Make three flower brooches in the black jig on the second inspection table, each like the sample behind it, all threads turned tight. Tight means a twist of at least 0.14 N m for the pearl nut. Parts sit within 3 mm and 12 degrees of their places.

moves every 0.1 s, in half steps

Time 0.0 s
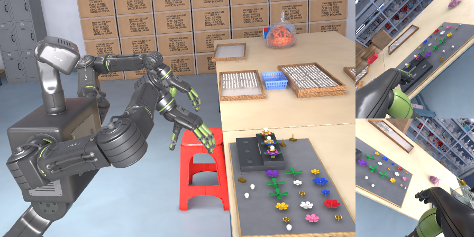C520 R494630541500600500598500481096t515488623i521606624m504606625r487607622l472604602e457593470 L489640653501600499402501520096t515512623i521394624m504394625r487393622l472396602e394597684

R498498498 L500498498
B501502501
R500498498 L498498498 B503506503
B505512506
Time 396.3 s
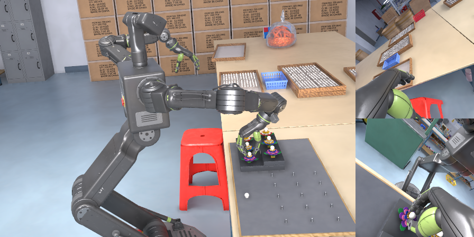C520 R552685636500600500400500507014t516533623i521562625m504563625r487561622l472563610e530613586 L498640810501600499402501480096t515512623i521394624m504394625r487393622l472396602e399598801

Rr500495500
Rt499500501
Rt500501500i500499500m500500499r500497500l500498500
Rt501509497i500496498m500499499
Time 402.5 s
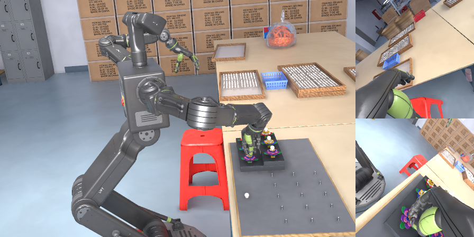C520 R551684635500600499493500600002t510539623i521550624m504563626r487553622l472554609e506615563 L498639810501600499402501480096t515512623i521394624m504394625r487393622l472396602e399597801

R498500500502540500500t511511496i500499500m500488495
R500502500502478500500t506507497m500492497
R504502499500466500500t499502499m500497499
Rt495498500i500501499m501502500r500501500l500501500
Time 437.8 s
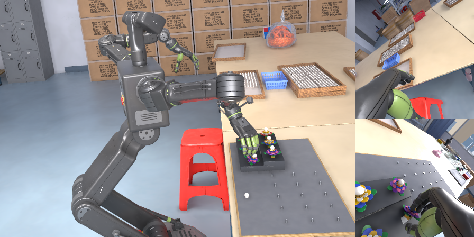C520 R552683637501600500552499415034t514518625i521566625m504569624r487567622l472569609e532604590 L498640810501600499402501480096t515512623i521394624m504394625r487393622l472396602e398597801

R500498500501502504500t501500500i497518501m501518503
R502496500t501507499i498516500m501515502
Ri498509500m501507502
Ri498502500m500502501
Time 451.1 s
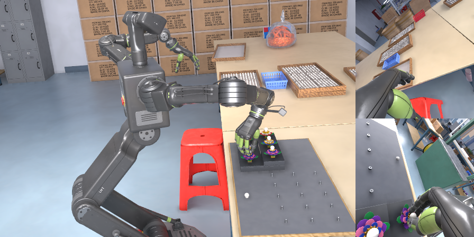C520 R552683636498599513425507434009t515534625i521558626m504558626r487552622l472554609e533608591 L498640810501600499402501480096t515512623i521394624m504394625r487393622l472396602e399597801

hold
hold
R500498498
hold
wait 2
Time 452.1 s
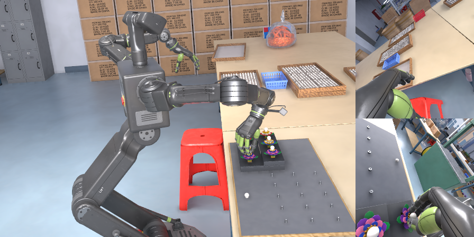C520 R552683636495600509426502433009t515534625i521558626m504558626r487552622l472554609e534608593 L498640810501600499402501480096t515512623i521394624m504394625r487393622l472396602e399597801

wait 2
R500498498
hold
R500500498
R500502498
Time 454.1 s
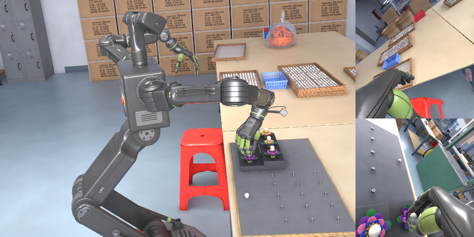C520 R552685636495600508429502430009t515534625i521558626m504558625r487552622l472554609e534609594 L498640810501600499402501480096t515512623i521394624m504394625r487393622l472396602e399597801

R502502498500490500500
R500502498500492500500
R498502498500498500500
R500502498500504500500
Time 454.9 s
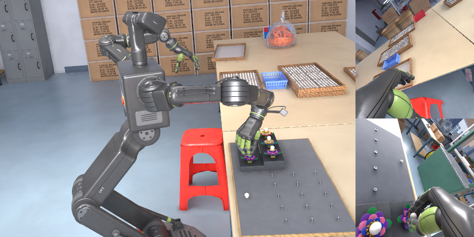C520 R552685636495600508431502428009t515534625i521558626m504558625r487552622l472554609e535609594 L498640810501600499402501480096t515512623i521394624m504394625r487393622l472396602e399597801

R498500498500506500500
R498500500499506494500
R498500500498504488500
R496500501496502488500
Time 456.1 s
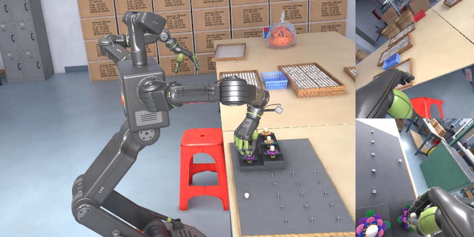C520 R552685636504600505429506430009t515533625i521557625m504557625r487552622l472554609e534608593 L498640810501600499402501480096t515512623i521394624m504394625r487393622l472396602e399597801

hold
hold
R500504500t500501499
R498502498t500501500
Rt500498500i500502500m500502500r500502500l500502500
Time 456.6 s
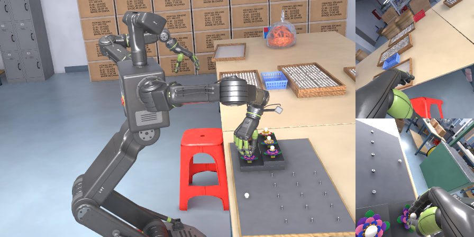C520 R551685636504600505429506430010t515532625i521557625m504557625r487552622l472554609e534608593 L498640810501600499402501480096t515512623i521394624m504394625r487393622l472396602e399597801

R500502500500500500500t500496500i500505500m500505500r500505500l500505500
R504502501495500505500t500490499i500512500m500508499r500516500l499514500e509496517
R506500501489500508500i500515500m500511500r500515500l500515500e514496528
R504498501t500495500i500515501m500513501
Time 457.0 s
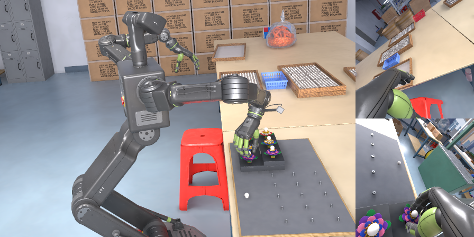C520 R552685636500600500429501430029t515523624i521569625m504567624r487567622l472568610e535608596 L498640810501600499402501480096t515512623i521394624m504394625r487393622l472396602e398597801

Ri500510500m501511501r500505500l501506500
Rt500501500i500501500m500503501
Ri500496500m500497500
hold
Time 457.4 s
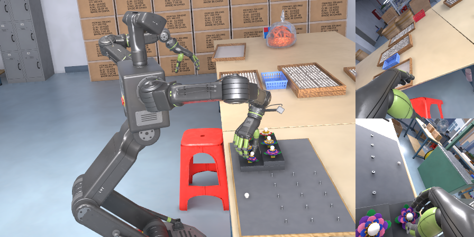C520 R552685636500600500429501430032t515524625i521571625m504571625r487570622l473572610e536608597 L498640810501600499402501480096t515512623i521394624m504394625r487393622l472396602e399597801

hold
R508498497m500499500
R514496496500500502500t500506500i500495500m500495500r500494500l500494500
R512496496t500512500i500489500m500489500r500488500l500489500
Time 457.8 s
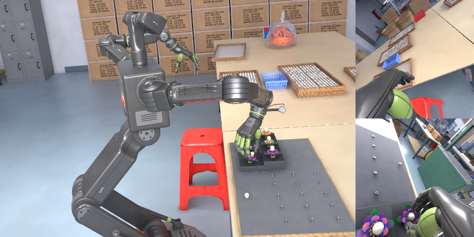C520 R554685636500600500429500430026t515527625i521567625m504567625r487567622l472569610e536608597 L498640810501600499402501480096t515512623i521394624m504394625r487393622l472396602e399597801

Ri500489500m500489500r500492500l500492500
Rt500503499i500499500m500499500
R498500500t500506498i500498499m500499499r500496500l500496499
Ri500498499m500498499r500495500l500495499
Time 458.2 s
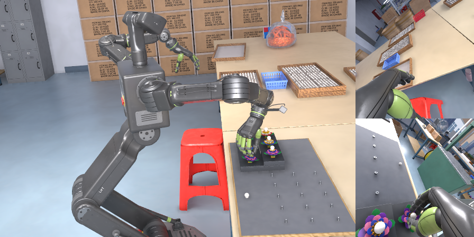C520 R554685636499600500429500430011t516535624i521561625m504562625r487559622l472561609e536608597 L498640810501600499402501480096t515512623i521394624m504394625r487393622l472396602e399597801

R500500498r500499500l500499500
R504500497r500498500l500498500
R508502497
hold
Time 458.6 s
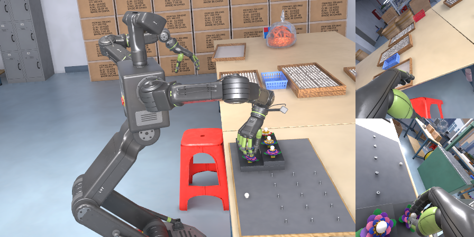C520 R555685636499600500429500430010t515536624i521559624m504562626r487556622l472558609e536608598 L498640810501600499402501480096t515512623i521394624m504394625r487393622l472396602e399597801

Rt500503499
Rt500501500m500499500r500501500l500501500
Rt500499500i500501500m500501500r500502500l500502500
Rt500497500i500504500m500503500r500505500l500504500
Rt500495500i500506500m500505500r500506500l500506500
Rt500491501i500507501m500507500r500511500l500511500
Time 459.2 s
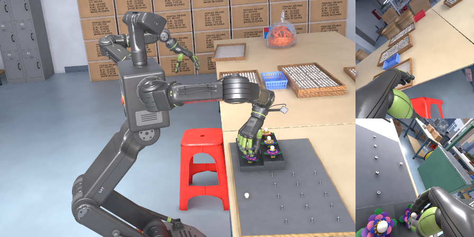C520 R555685636499600500429500430015t515533624i521562624m504565626r487560622l472562609e536608598 L498640810501600499402501480096t515512623i521394624m504394625r487393622l472396602e399597801

Ri500505501m500505500
Ri500504501m500502500
Rt500498500m500499500
hold
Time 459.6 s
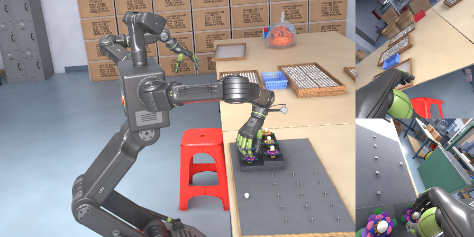C520 R555685636499600500429500430028t515526625i521568626m504569626r487569622l472570609e536608598 L498640810501600499402501480096t515512623i521394624m504394625r487393622l472396602e399597801

R498498498
R488498500
R476500502
R482500501
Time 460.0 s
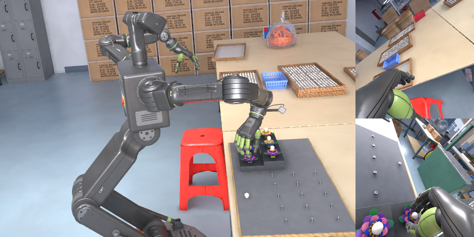C520 R553685636500600500429500430028t515526624i521568626m504568626r487569622l472570609e536608597 L498640810501600499402501480096t515512623i521394624m504394625r487393622l472396602e399597801

hold
hold
Rt500494500i500505500m500505500r500505500l500506500
R498500498t500490500i500509500m500509500r500509500l501509500
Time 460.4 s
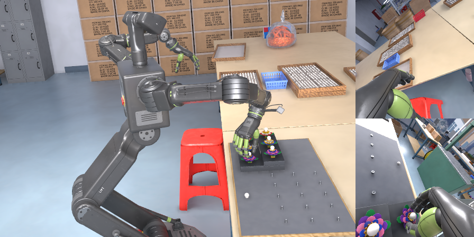C520 R552685636500600500429500430033t515523624i521571626m504571626r487571622l472574609e536608597 L498640810501600499402501480096t515512623i521394624m504394625r487393622l472396602e399597801

hold
Rt500495500l500504500
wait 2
R500500498500502500500
R500500498498508500500
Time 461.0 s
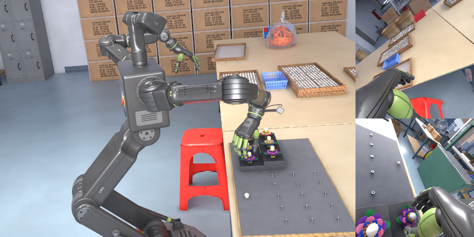C520 R552685636500600500428500430046t515516624i521577626m504577626r487578622l472580609e536608596 L498640810501600499402501480096t515512623i521394624m504394625r487393622l472396602e399597801

R500498498498516500500
R500498498498520502500
R498500498498518502500
hold
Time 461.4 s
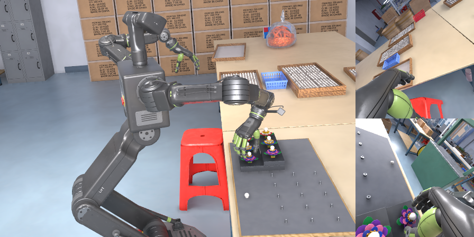C520 R551685636498600499420498440046t515516624i521577626m504577626r487578622l472580609e536609596 L498640810501600499402501480096t515512623i521394624m504394625r487393622l472396602e399597801

R500500498500504500500
hold
hold
R500504498
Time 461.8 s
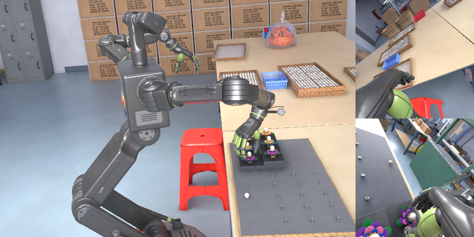C520 R551685636498600499419498442046t515516624i521577626m504577626r487578622l472580609e536609596 L498640810501600499402501480096t515512623i521394624m504394625r487393622l472396602e399597801

R500510498
R500510498
R500506498
hold
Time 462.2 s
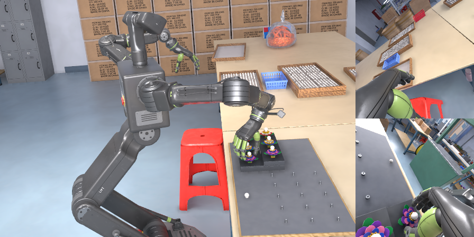C520 R551687636498600499419498442046t515516624i521577626m504577626r487578622l472580609e536610597 L498640810501600499402501480096t515512623i521394624m504394625r487393622l472396602e399597801

hold
Rt500507500i500494500m500494500r500494500l500495500
R500500500
Ri500494500m500494500r500494500l500495500
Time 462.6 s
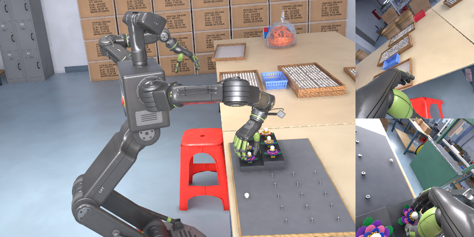C520 R551687636498600499419498442035t515522624i521572626m504572626r487573622l472575609e536610597 L498640810501600499402501480096t515512623i521394624m504394625r487393622l472396602e399597801

Rt500505500i500495500m500495500r500495500l500495500
Rt500501500i500498500m500499500l500495500
Rt500505499i500497499m500498499r500494500l500493500
Rt501507498i500497499
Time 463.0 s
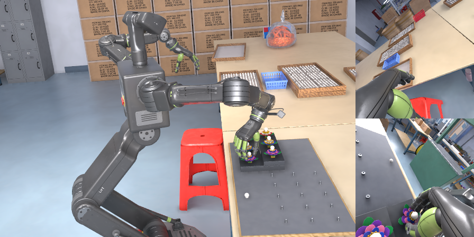C520 R552687636498600499419498442031t515523624i521569625m504570625r487567622l472568609e536610597 L498640810501600499402501480096t515512623i521394624m504394625r487393622l472396602e399597801

hold
hold
Rt500506499
R497500496500496500500
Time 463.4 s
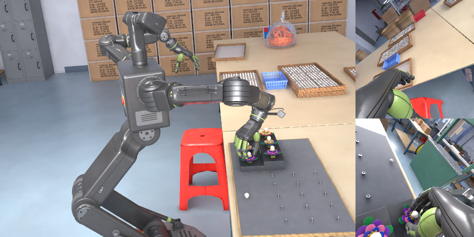C520 R552687636498600499419498441030t515524624i521568625m504570625r487565622l472566609e536610597 L498640810501600499402501480096t515512623i521394624m504394625r487393622l472396602e399597801

R497500496500484500500
R500500498500472500500
R500502498502466500500t500506499
R498502498502466500500
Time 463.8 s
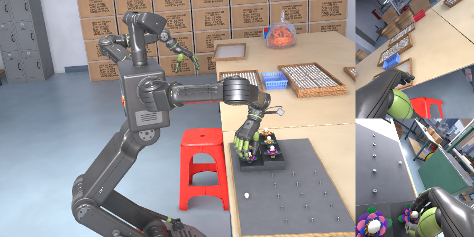C520 R552687636499600499433499426030t517524624i521568625m504569625r487565622l472566609e537609598 L498640810501600499402501480096t515512623i521394624m504394625r487393622l472396602e399597801

R498502498500466500500i500498500e504490512
R500502498500468500500
R500502498500482500500
hold
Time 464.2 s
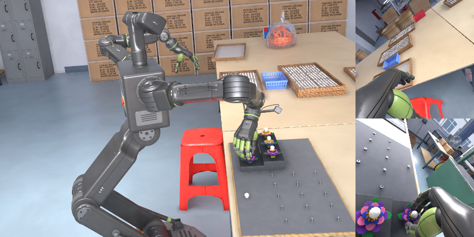C520 R552687636499600498447498416029t517524624i521568625m504568625r487565622l472566609e537608599 L498640810501600499402501480096t515512623i521394624m504394625r487393622l472396602e399597801

hold
hold
R500500498502508500500
R498496498504514499500t499503499i500499499m500501500r500502500l500502500
R496490499504510497500t499497500i500504500m500505501r500508500l500508500
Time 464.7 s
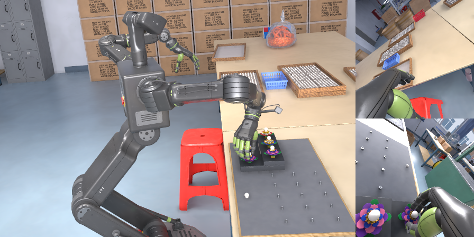C520 R551687636499600499442499418029t516525624i521569625m504569625r487565622l472567609e537608598 L498640810501600499402501480096t515512623i521394624m504394625r487393622l472396602e399597801

R494486499502506498500t500492500i500508500m500509500r501510500l500512500
R496490499500516500500t500490500i500509500m500508500r501510500l501511500
R498496500500530500500t500493500i500506500r500507499l501507500
R500498500500536500500
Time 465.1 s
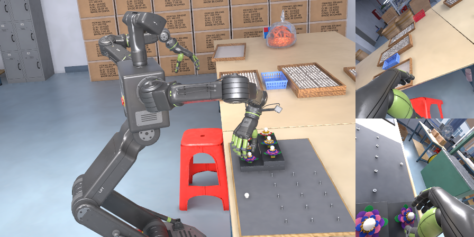C520 R551685636500600500432500427046t515516624i521577625m504577625r488577622l473580609e536608597 L498640810501600499402501480096t515512623i521394624m504394625r487393622l472396602e399597801

R500500498500536500500r500502500l500501500
R500500498500536500500
R502498498500538500500
R502498498502536500500
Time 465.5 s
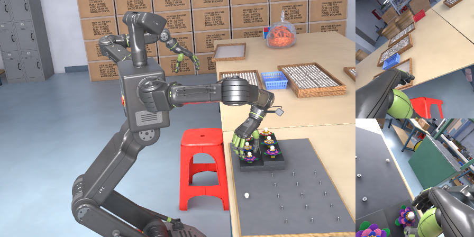C520 R551685636500600499414500449048t515515624i521578625m504578625r488579622l473581609e535609595 L498640810501600499402501480096t515512623i521394624m504394625r487393622l472396602e399597801

R500500498502536500500
R500500498500536500500
R500500498500538500500e495496491
R500500500500538500500
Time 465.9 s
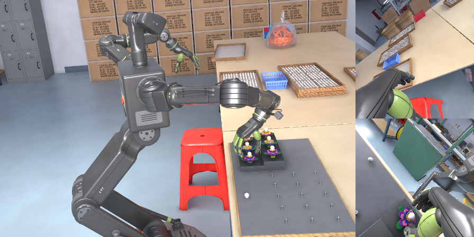C520 R551685636500600500403500475048t515515624i521578625m504578625r488579622l473581609e533610592 L498640810501600499402501480096t515512623i521394624m504394625r487393622l472396602e399597801

R502498500500536500500
R500498498502536500500
R500500498502536500500
R500500498500536500500
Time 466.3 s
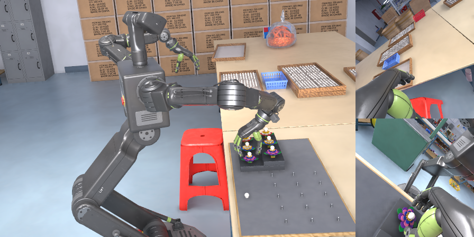C520 R551685636500600500400500503048t515515624i521578625m504578625r488579622l473581609e531610588 L498640810501600499402501480096t515512623i521394624m504394625r487393622l472396602e399597801

R502498498500536500500
R502498498500536500500
R500500500500536500500
R500500500502536500500
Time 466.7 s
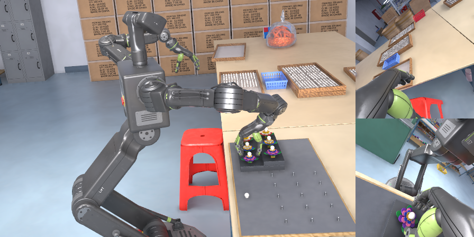C520 R552685636500600500405500530048t515515624i521578625m504578625r488579622l473581609e528611584 L498640810501600499402501480096t515512623i521394624m504394625r487393622l472396602e399597801

R500498498502538500500
R500498498500538500500
R500500500500536500500
R500500500500536500500
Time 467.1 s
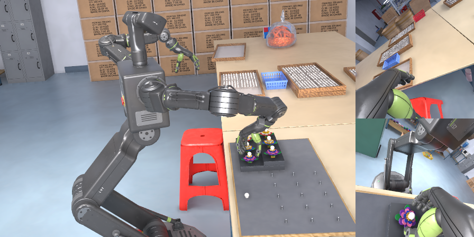C520 R552685637500600500417500556048t515515624i521578625m504578625r488579622l473581609e524612578 L498640810501600499402501480096t515512623i521394624m504394625r487393622l472396602e399597801

R500498498500534500500
R500498498500520500500
hold
hold
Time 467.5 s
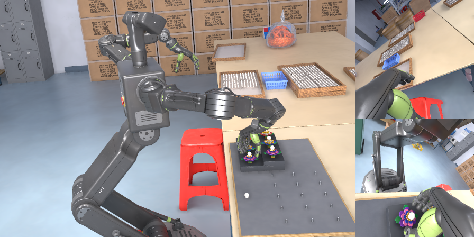C520 R552685636500600500427500568048t515515624i521578625m504578625r488579622l473581609e521612575 L498639810501600499402501480096t515512623i521394624m504394625r487393622l472396602e399597801

R502506500500506500500
R504514501500510500500
R502516500502508500500
R500514500
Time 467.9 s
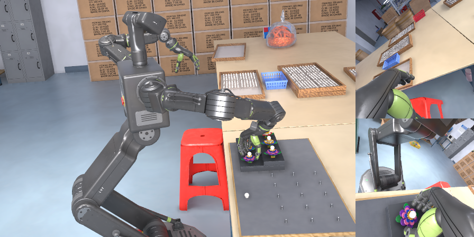C520 R552688637499600500431499572048t515515624i521578625m504578625r488579622l473581609e521613575 L498640810501600499402501480096t515512623i521394624m504394625r487393622l472396602e399597801

R500512500
R502510500
hold
hold
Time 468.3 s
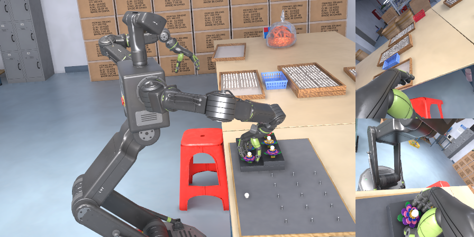C520 R552690637500600501431499572048t515515624i521578625m504578625r488579622l473581609e521614575 L498640810501600499402501480096t515512623i521394624m504394625r487393622l472396602e399597801

hold
R498500498500484500500
R498500498500468500500e522494523
R500498500500464500500
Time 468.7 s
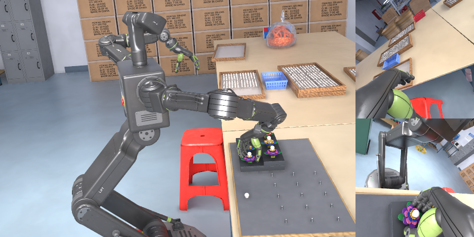C520 R552690637500600501421499561048t515515624i521578625m504578625r488579622l473581609e523614577 L498639810501600499402501480096t515512623i521394624m504394625r487393622l472396602e399597801

R500498502500464500500
R498500500500464500500
R500500500500466500500
R500500498500478500500t497502500
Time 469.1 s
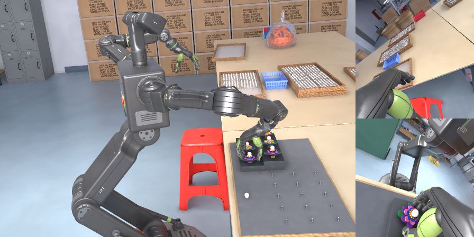C520 R552690637500600501408499539050t519514624i520580625m504578625r488579622l473581609e527613582 L498640810501600499402501480096t515512623i521394624m504394625r487393622l472396602e399597801

R500500498i501498500
Rt494503500i501497500
Rt495504500i501498500r500495500l500495500
Rt496508499i501496500m500498500
hold
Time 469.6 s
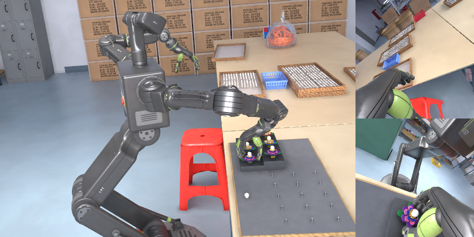C520 R552690637500600501408499538049t519515624i520580625m504578625r488575622l473577609e528613583 L498640810501600499402501480096t515512623i521394624m504394625r487393622l472396602e399597801

R500502498500496500500
R498504498500484500500t496508500i501495500m500499500r500503500l500503500
R498504498500474500500t496509499i501494500m500498500
R498504498498468500500t496510499i501493500
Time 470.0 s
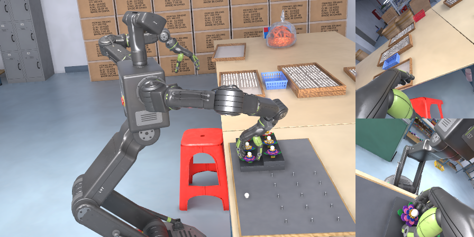C520 R552689637500600501404500529046t521517624i519580625m504576625r488576622l473578609e529613585 L498640810501600499402501480096t515512623i521394624m504394625r487393622l472396602e399597801

R498506498498468500500t495512498i502492499m500498499r500496500l500496500
R497506496500478500500t494512498i502492499m500498499r500495500l500495500
hold
Rt492507499i503494500
